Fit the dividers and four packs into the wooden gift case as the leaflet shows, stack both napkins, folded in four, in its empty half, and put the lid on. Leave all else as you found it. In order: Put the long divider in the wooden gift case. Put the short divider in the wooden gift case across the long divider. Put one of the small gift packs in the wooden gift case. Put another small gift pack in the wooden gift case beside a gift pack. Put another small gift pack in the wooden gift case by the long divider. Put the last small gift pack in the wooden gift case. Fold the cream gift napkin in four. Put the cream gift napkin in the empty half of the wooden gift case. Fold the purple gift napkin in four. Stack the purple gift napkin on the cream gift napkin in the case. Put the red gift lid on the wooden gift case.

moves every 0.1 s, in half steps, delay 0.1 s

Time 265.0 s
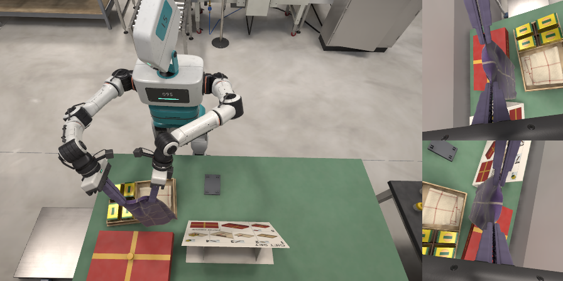C558 R421712312538586466511459409003e364689393 L448713314471586459490540591003e523665391

hold
hold
hold
hold
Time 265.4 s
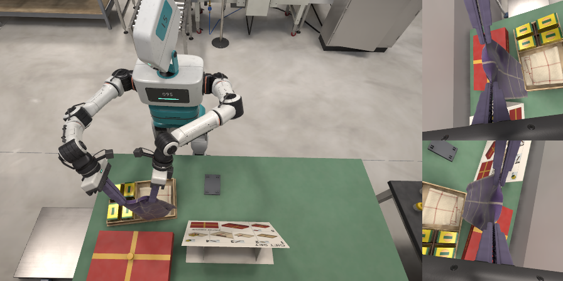C558 R421712312538586466511459409003e364689393 L448713314471586459490540591003e523665391

hold
hold
hold
hold
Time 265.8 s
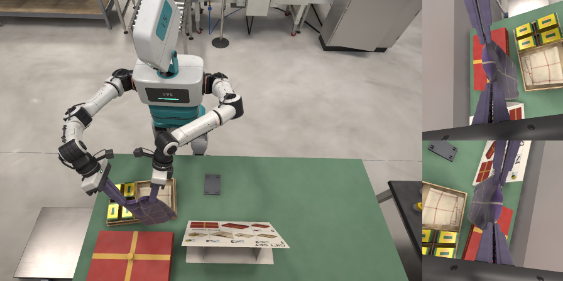C558 R421712312538586466511459409003e364689393 L448713314471586459490540591003e523665391

hold
hold
hold
hold
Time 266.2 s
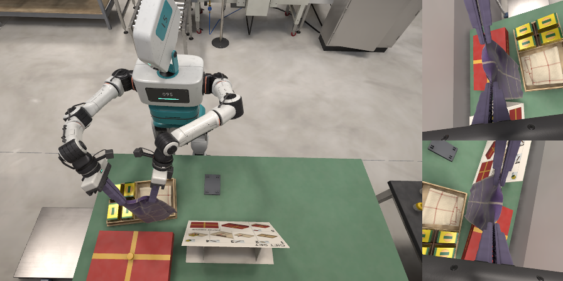C558 R421712312538586466511459409003e364689393 L448713314471586459490540591003e523665391

hold
hold
hold
hold
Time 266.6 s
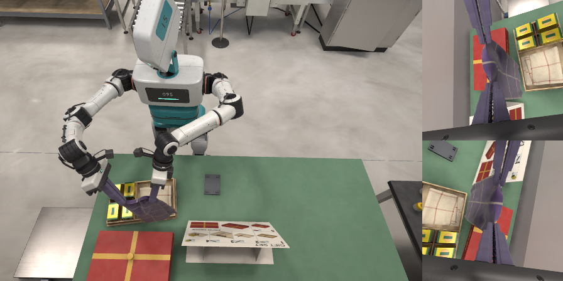C558 R421712312538586466511459409003e364689393 L448713314471586459490540591003e523665391

hold
hold
hold
hold
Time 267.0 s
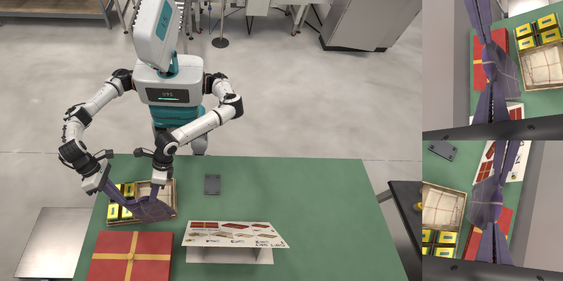C558 R421712312538586466511459409003e364689393 L448713314471586459490540591003e523665391

hold
hold
hold
hold
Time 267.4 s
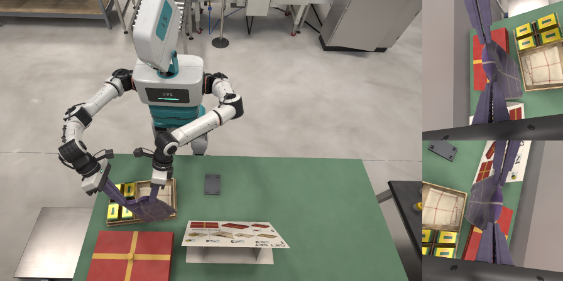C558 R421712312538586466511459409003e364689393 L448713314471586459490540591003e523665391

hold
hold
hold
hold
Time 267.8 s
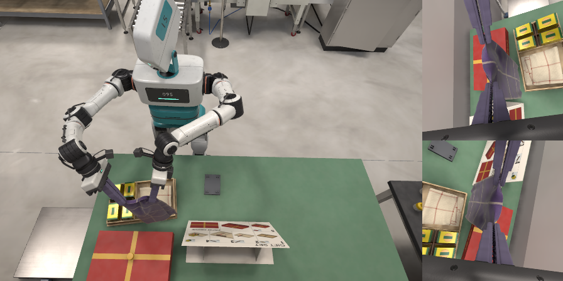C558 R421712312538586466511459409003e364689393 L448713314471586459490540591003e523665391

R502504482492500500500 L502512484494500500500
R505510466486500498500 L503526468486500500500
R505520464486500498500 L505540464486500500500
R503526470488500498500 L505546472488500500500
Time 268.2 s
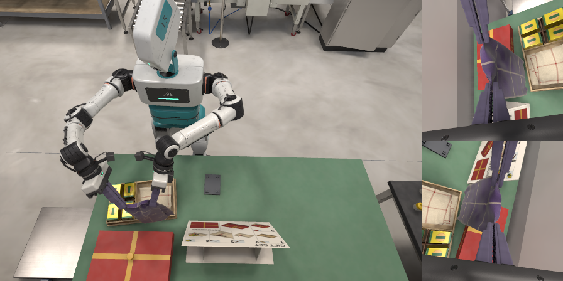C558 R422714307539583461511454412003e364691393 L448717310471584453490546588003e524666391

R500530484 L502550486
R502534496 L500550496
R500542502 L500552502
R498548510504500500500 L500552510504500500500e500510496
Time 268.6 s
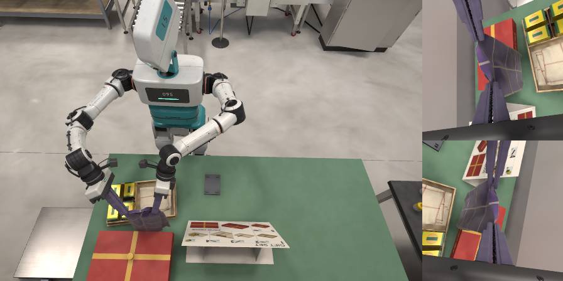C558 R422721304540581458510450414003e363696393 L449728307471582450490549586003e526670389

R495546536516500502500 L495546534518500500500
R493540562530500505500e494498504 L493538560528500503500
R490534576536500505500 L492534574534500505500
R490530582538500505500 L492530578538500505500
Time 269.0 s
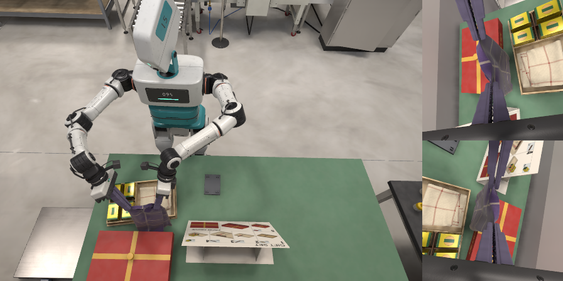C558 R421731313538588470511464407003e360699394 L448738316470588463489536593003e526673388

R490534584536500505500 L490532578536500503500
R490536584530498503500 L490534578530500503500
R490540584524498502500 L490538578524500502500
R490544584518500502500 L492540578518500502500
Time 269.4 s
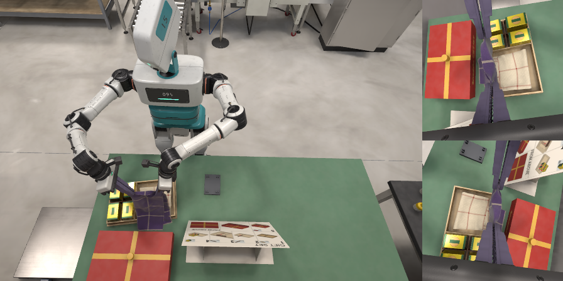C558 R419738332536593492512487402003e357701396 L446745334468593485489512599003e528676387

R490546582514500502500e455526529 L492544578512500502500
R490548582512498500500e453522533 L492546576510500500500
R490550582510498500500e455530537 L490546574508500500500
R490554578508500500500e457532539 L491550572508502500500
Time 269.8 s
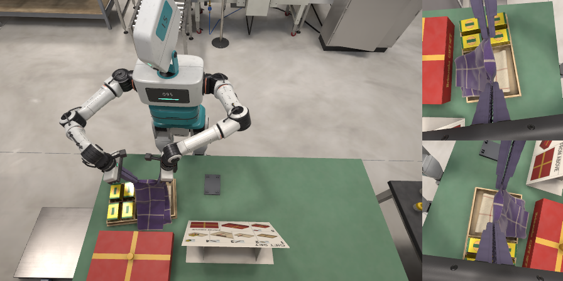C558 R417749350534594500512496401003e347707402 L444755351467594493488503599003e532678388

R490558574506500500500e459528541 L493554568
R491564570 L495558564
R491566568 L493558562502500502500
R493566568 L493562562e490506496
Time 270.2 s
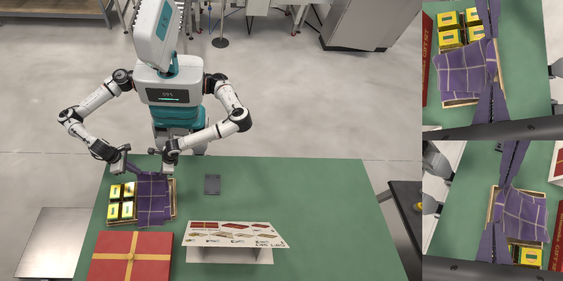C558 R415762366534594503512499401003e338714411 L442767366467594496489500599003e533680387

R493566564502500500500 L493560560
R493562562 L493554560
R493554562 L495548558
R493548560 L495542556
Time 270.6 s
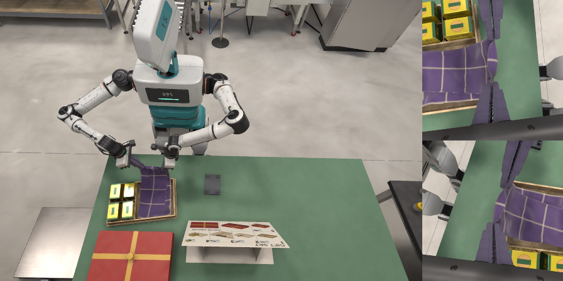C558 R413776381534594503512499401003e331719422 L441780379466594496489500599003e530681386

R493536550 L495532548
R495526538 L495524538
R498514520 L500512520
hold
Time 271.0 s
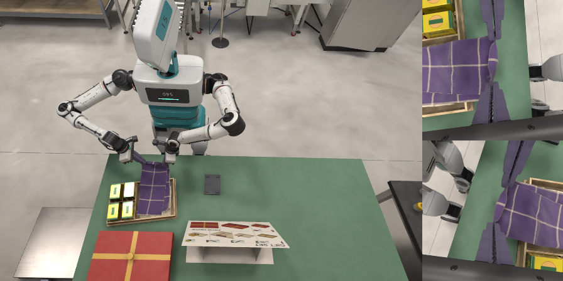C558 R412784391534594503512499401003e326721430 L440787389466594497489500599003e526683385

L500500500
hold
R500496498 L500498498
R500480484 L500484486
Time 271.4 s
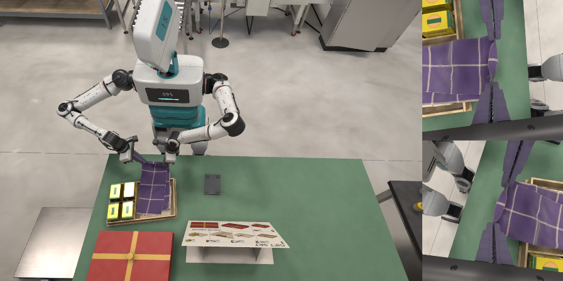C558 R412784391534594504512500401003e326721430 L440787389466594497489500599003e526684385

R501462466 L501470472
R501450446 L501460454
R504444426 L501456438
R506450412e535482443 L503462428
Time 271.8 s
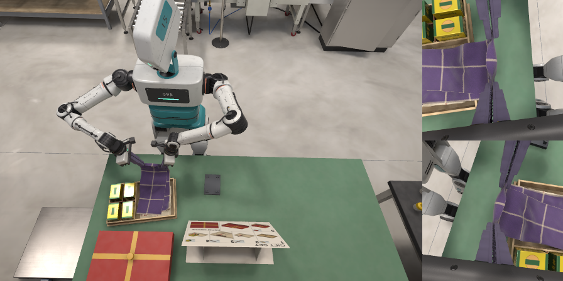C558 R412775381534594504512500401003e328720425 L440780381466594497489500599003e528681386

R508462406 L504472424
R508480402 L504486422
R506498402 L504498422
R506524406 L504516424
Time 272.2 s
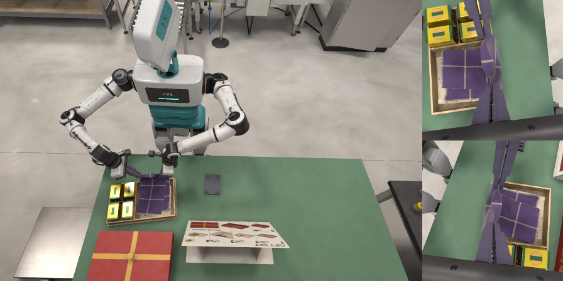C558 R414768360534594505512501401003e338717412 L441775364466594497489499599003e531683386

R506544412 L503532428
R504556420 L503542432e474534489
R503560430496500500500 L503544438496498500500e476534492
R503560442492500500500 L503544448492500500500e480530494
